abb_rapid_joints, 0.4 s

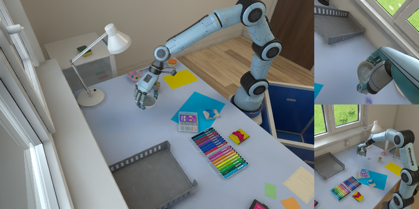R joints -23 3 26 91 38 35 -64, 813 329 124, 0 -1 -100, 50 87 -1, 75, tips 18 9 148, 25 101 149, 4 102 149, -15 97 144, -33 99 130. Camera 567 1115 903, 18 -70 -70, -97 -24 -1
MoveAbsJ [-22.7,2.6,26.3,91.4,38.3,35.3,-64.3], vmax, fine, tool0;
g_MoveTo 75.4;
Set_thumb [18.4,8.6,147.8];
Set_index [24.6,101.0,149.2];
Set_middle [4.4,102.4,149.3];
Set_ring [-14.6,97.0,144.2];
Set_little [-32.9,98.7,130.0];

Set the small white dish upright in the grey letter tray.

MoveAbsJ [-33.9,6.9,24.0,88.7,31.6,30.3,-49.4], vmax, fine, tool0;
g_MoveTo 60.3;
Set_thumb [18.4,21.6,147.2];
Set_index [24.8,93.3,148.3];
Set_middle [4.6,96.7,148.3];
Set_ring [-14.4,94.8,144.3];
Set_little [-32.9,99.0,130.0];
